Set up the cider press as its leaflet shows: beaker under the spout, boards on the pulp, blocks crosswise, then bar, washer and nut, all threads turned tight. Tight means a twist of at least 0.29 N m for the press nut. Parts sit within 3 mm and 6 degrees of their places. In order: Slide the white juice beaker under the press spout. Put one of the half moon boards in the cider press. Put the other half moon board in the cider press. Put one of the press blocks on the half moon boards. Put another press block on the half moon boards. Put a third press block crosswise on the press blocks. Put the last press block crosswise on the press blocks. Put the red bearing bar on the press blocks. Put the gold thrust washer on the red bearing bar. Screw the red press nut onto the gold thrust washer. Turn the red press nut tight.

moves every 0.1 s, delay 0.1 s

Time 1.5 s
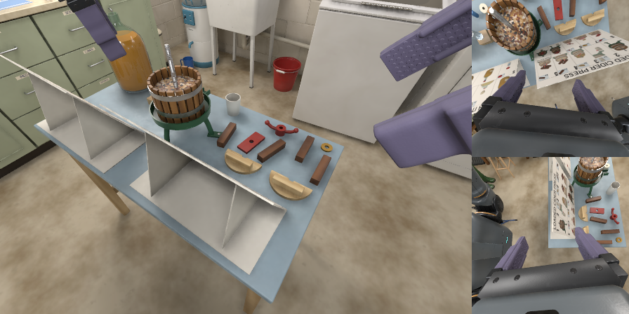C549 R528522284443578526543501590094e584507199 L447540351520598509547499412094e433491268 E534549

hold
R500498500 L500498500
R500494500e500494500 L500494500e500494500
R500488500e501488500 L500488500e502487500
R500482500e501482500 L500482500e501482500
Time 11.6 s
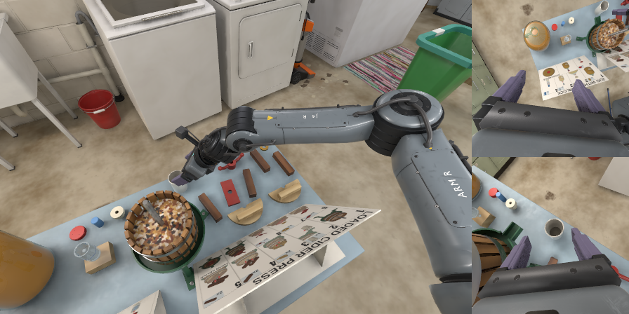C553 R459646345439577521533500594081e572571322 L371539241501598522600499501094e438490190 E471553

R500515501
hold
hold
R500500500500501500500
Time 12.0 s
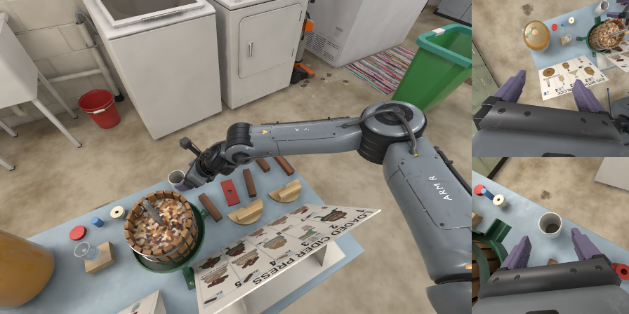C553 R459651345440577523536500593081e571573322 L371539241501598522600499501094e438490190 E471553

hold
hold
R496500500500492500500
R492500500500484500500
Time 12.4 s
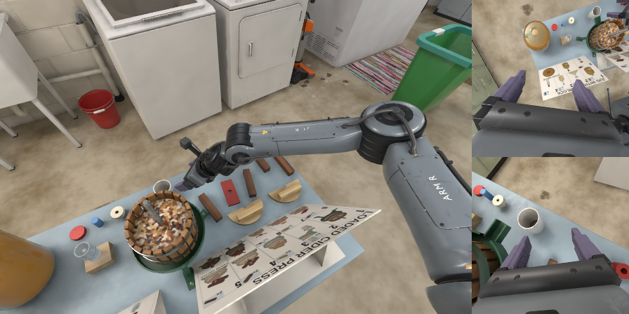C553 R459652345440577522535500594081e571574322 L371539241501598522600499501094e438490190 E471553

R490500501500479500500
R489501500500474500500
R488502499500472500500
R488502500500473500500
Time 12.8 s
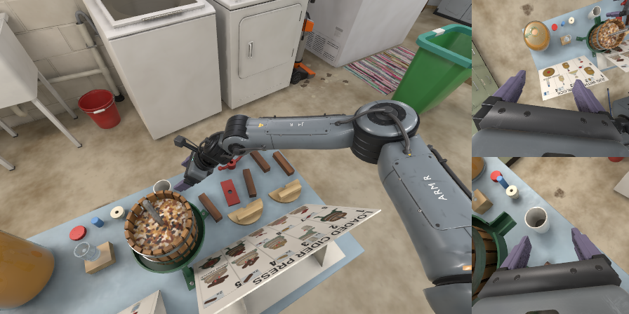C553 R454652345436577500500500600081e564573321 L371539241501598522600499501094e438490190 E471553

R489502500500473500500
R491501500500474500500
R492500500500480500500
R494500500500485500500
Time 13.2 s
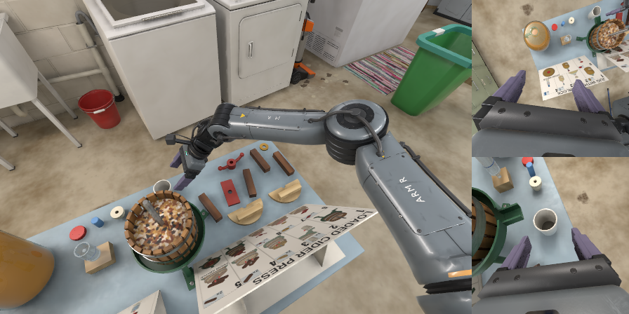C553 R450653346441577475461500592081e549572319 L371539241501598522600499501094e438490190 E471553

R498501500500492500500
hold
hold
R500500500
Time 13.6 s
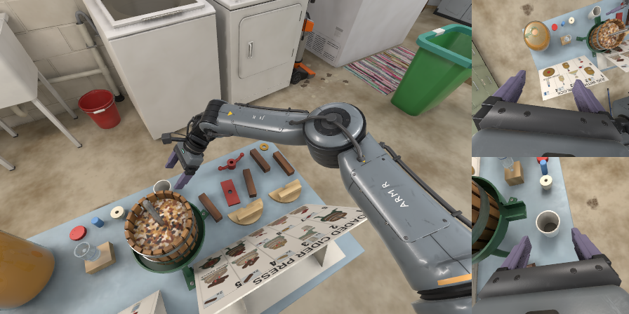C553 R449653346444577469452500588081e545572318 L371539241501598522600499501094e438490190 E471553

R498501499
R493509496
R488519492
R484524490
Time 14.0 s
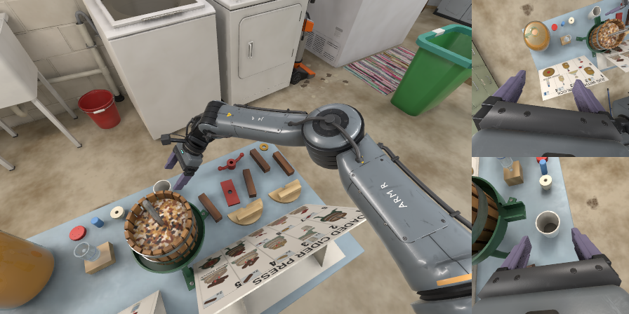C553 R446656344444577469452500588081e542575317 L371539241501598522600499501094e438490190 E471553

R483526489
R484525490
R485524491
R489520494
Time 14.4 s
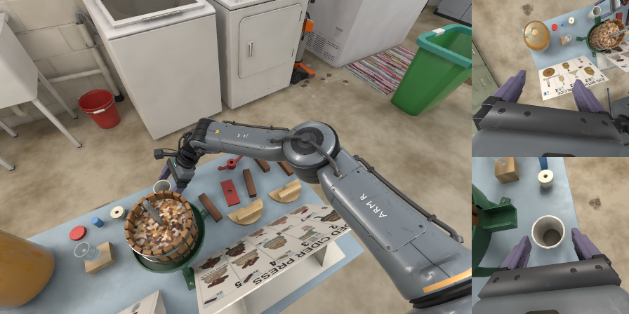C553 R439667340444577469452500588081e534583313 L371539241501598522600499501094e438490190 E471553

R493515496
R497508499
hold
hold
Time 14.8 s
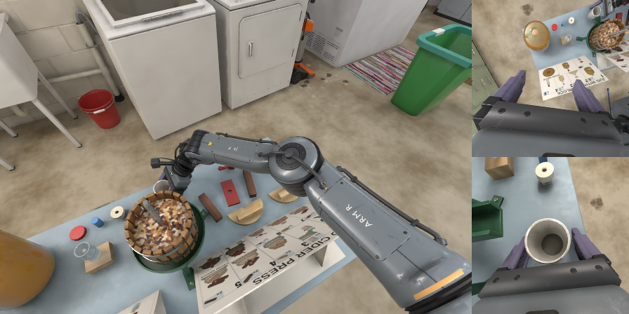C553 R437672338444577469452500588081e531586311 L371539241501598522600499501094e438490190 E471553

R501499500500500500460
R500500500500500500460
R500500500500500500460
hold
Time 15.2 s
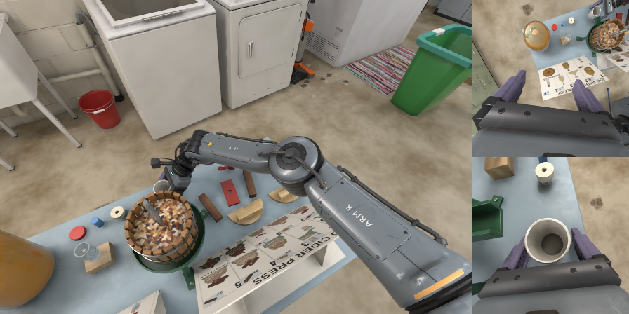C553 R437672338444577469452500588081e531586311 L371539241501598522600499501094e438490190 E471553

hold
R500500501500500500460
R500500500500500500460
R500500500500500500490
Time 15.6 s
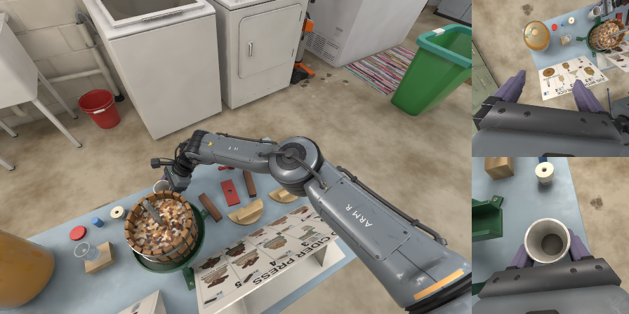C553 R437672338444577469452500588059e531586311 L371539241501598522600499501094e438490190 E471553

R500500500500500500490
R500500500500500500490
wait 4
R500493498500497500500
R501488495500493500500
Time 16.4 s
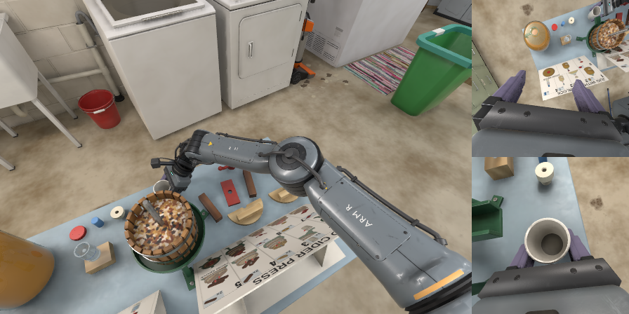C553 R437671338444577468451500587059e531585311 L371539241501598522600499501094e438490190 E471553

R501490493500489500500
R502497490500486500500
R502500489500485500500
R502500492500486500500
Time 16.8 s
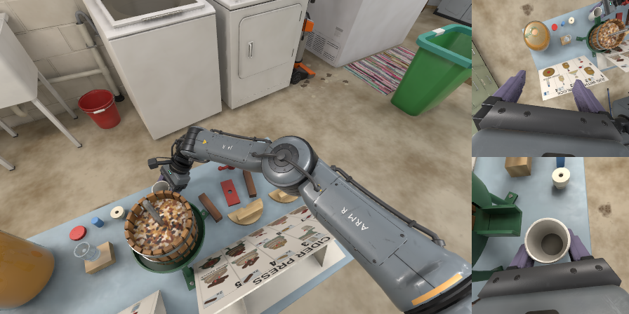C553 R438669334451577458434500576059e526584308 L371539241501598522600499501094e438490190 E471553

R501500494500488500500
R501500494500492500500
R501500496500496500500
hold
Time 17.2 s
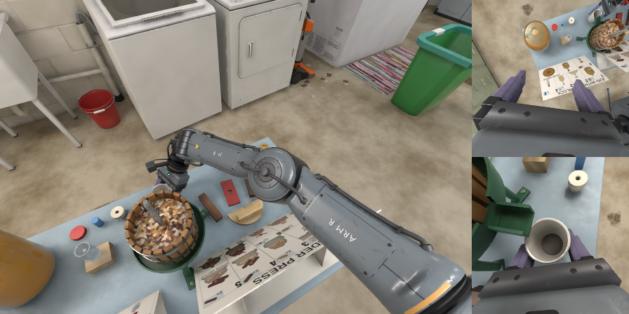C553 R438669332457577452425500566059e521586305 L371539241501598522600499501094e438490190 E471553

hold
hold
R498502493
R496505486
R497507488
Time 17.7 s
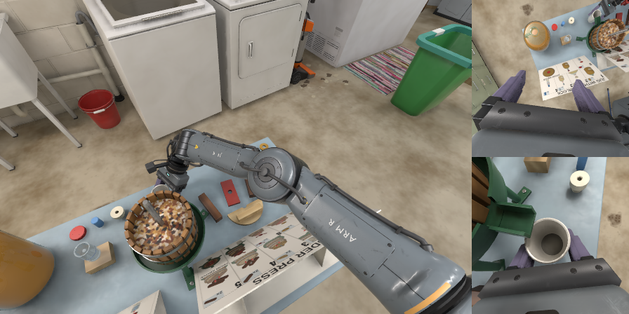C553 R438670329457577452425500566059e522585306 L371539241501598522600499501094e438490190 E471553

R498508493500500500513
R499506497
hold
hold
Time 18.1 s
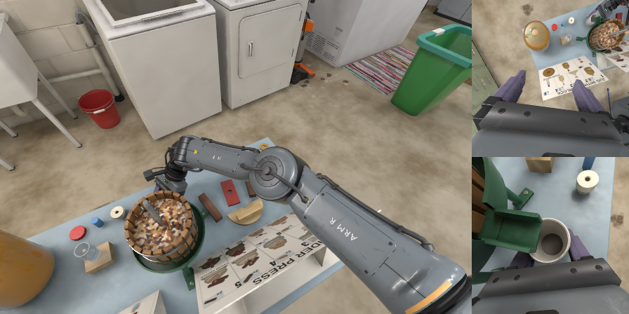C553 R437672327457577452425500566061e522586305 L371539241501598522600499501094e438490190 E471553

hold
hold
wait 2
R509497510
R518493520
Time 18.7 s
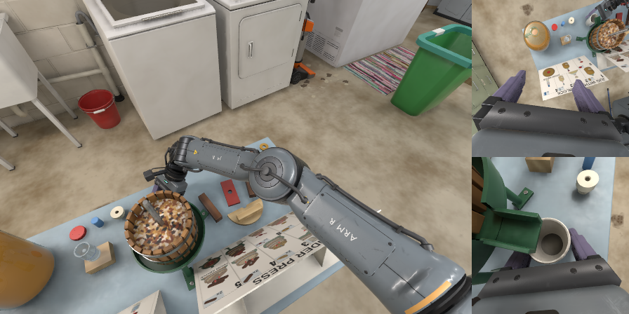C553 R437672327457577452425500566072e523586306 L371539241501598522600499501094e438490190 E471553

R526488524500501500500
R531485521500502500494
R537480514501504499500
R541477505501505499489
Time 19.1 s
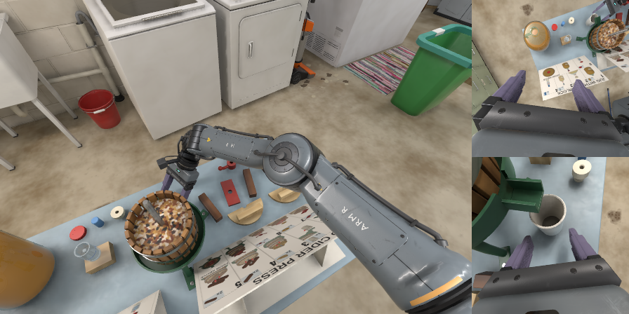C553 R450667336456577454427500568072e536577314 L371539241501598522600499501094e438490190 E471553

R544479499501506499500
R546484496500506498487
R547489494500506498500
R547494493501506499494
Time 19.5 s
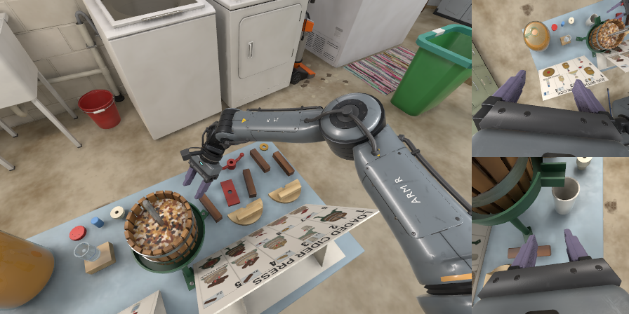C553 R469658336454579459434500575054e562565321 L371539241501598522600499501094e438490190 E471553

R548498491501507499500
R548499490500507498496e554497496
R548500489500506498500e554501493
R547500489500506499500e554505489
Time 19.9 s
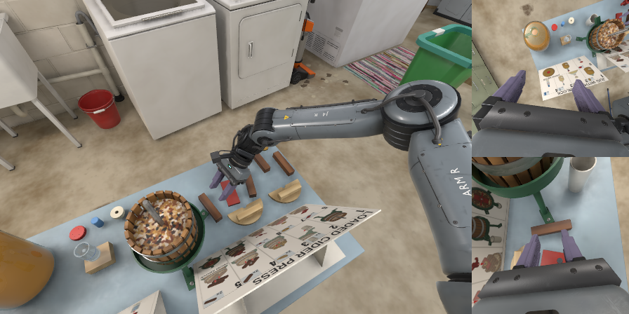C553 R491657332451580466442500582044e587563319 L371538241501598522600499501094e438490190 E471553

R546500488500506499500e552503486
R544501486500505498500e546503484
R535501488500504498500e537505485
R525501491500503499500e528508487
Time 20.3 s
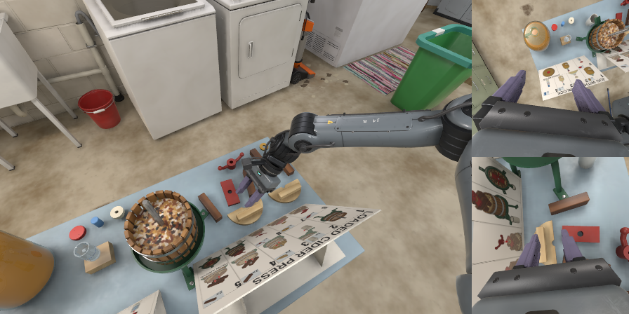C553 R511657327450581471450500586044e607565313 L371539241501598522600499501094e438490190 E471553

R513500495
hold
hold
hold
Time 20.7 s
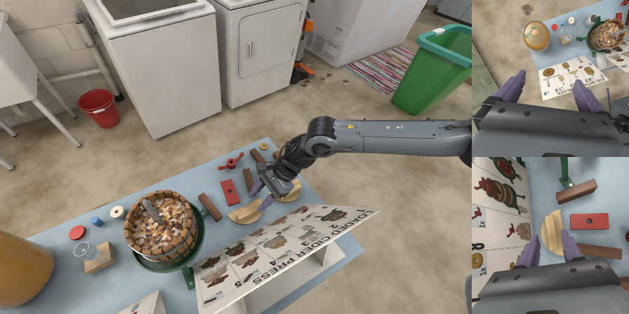C553 R516657325450582472451500587044e611566311 L371538241501598522600499501094e438490189 E471553

R497510499
R495520497
R494524496500501500500
R495523497
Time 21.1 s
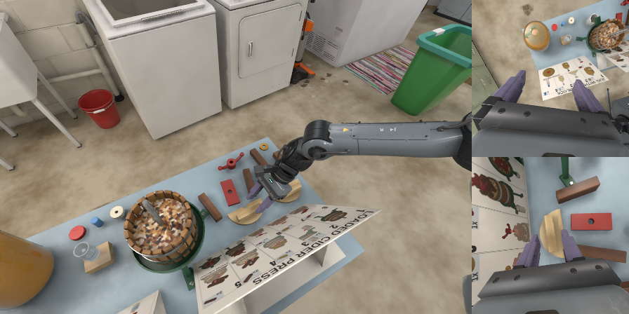C553 R514663324450582472451500587044e608569312 L371538241501598522600499501094e438490189 E471553

R497520499
R498515499
R500508500
hold
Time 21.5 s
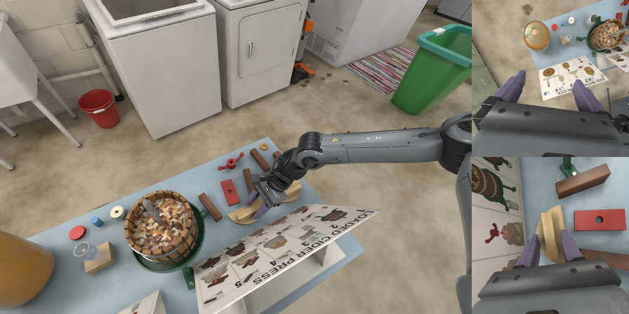C553 R513671323450582472452500588044e606572313 L371538241501598522600499501094e438490189 E471553

hold
R500499500500500500460
R500500500500500500460
R500500500500500500460
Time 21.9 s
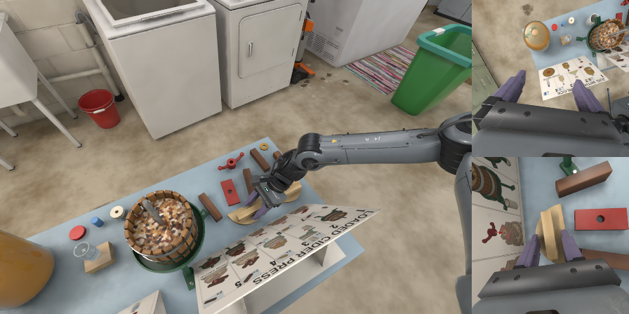C553 R513671323450582472452500588040e606572313 L371538241501598522600499501094e438490189 E471553

R500500500500500500460
hold
hold
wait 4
R499485499
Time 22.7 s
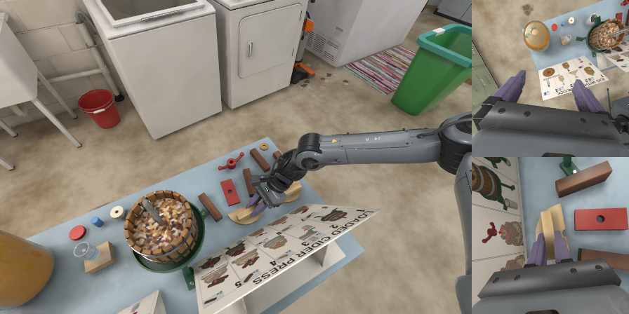C553 R513671323450582472452500588019e606572313 L371538241501598522600499501094e438490189 E471553

R498470497
R497461491
R494457482
R491456475e510482494
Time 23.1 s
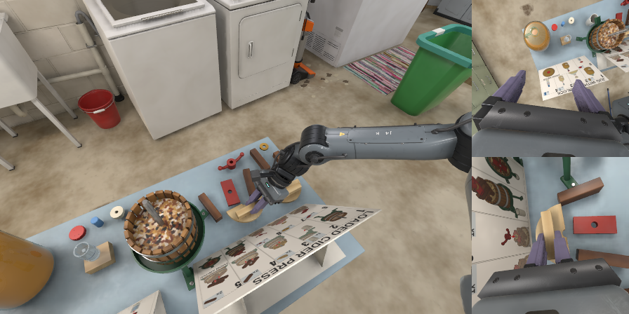C553 R512657320450582473452500588019e611567311 L371538241501598522600499501094e438490189 E471553

R490457472 Le500500500
R489458470
R490459469
R488457470
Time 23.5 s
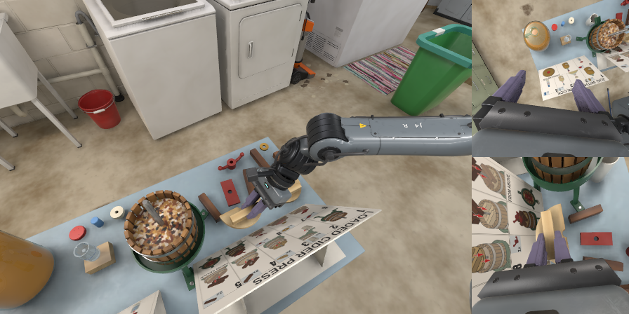C553 R508638307450582473452500588019e614560308 L371538241501598522600499501094e438490189 E471553

R487458471e496482499
R483459471e491480502
R478461473e483480505
R471465476e474478508
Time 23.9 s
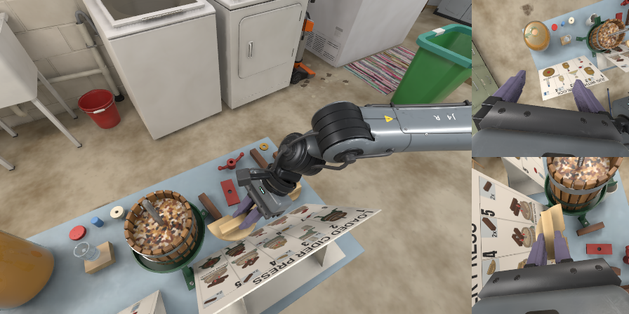C553 R501619294450582473452500588019e610552309 L371539241501598522600499501094e438490190 E471553

R464470480e465477510
R456480487
R450490495
R448498501
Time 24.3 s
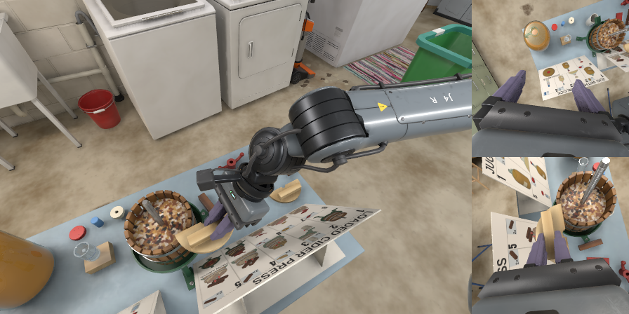C553 R483608287450582472452500588019e590544314 L371539241501598522600499501094e438490190 E471553

R451504504
R462509504
R475511503
R489508502
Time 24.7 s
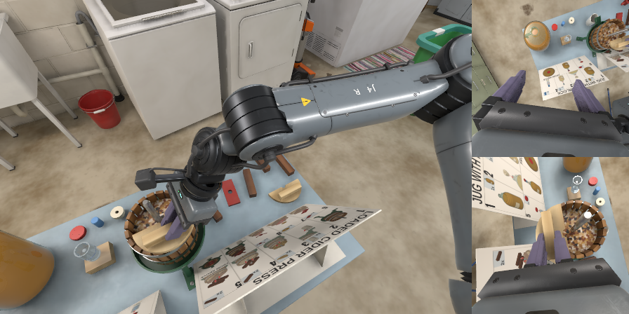C553 R464611288450582472452501588019e573544317 L371539241501598522600499501094e438490190 E471553

hold
R500501501
hold
hold
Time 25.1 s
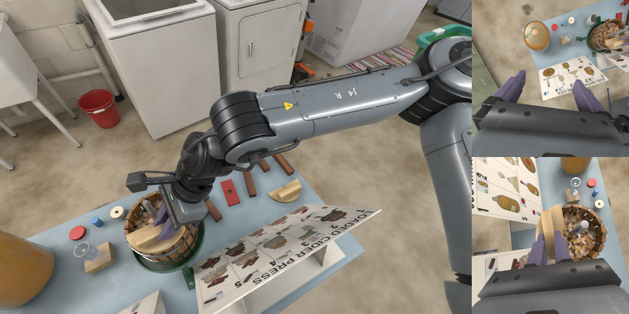C553 R463612288450582472452500588019e572545318 L371539241501598522600499501094e438490190 E471553

hold
R498503506e498498499
R495507510
R495512508
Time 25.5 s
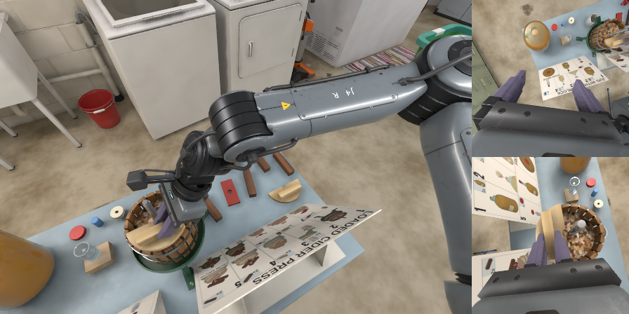C553 R461614290450582472452500588019e571544317 L371538241501598522600499501094e438490190 E471553

R497516505
R499518503
R500518501
R500515500
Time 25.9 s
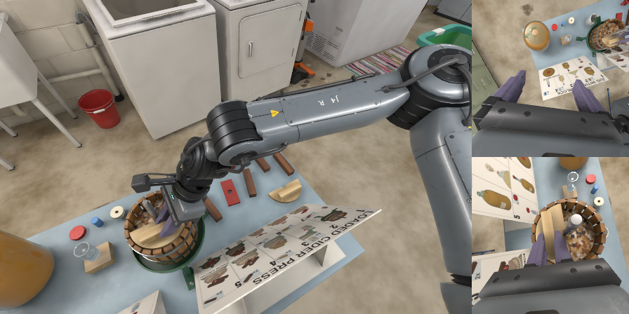C553 R461621292450582472452500588019e569549319 L371538241501598522600499501094e438490190 E471553

R500511500500500500510
R500506500500500500508
R500502500
hold
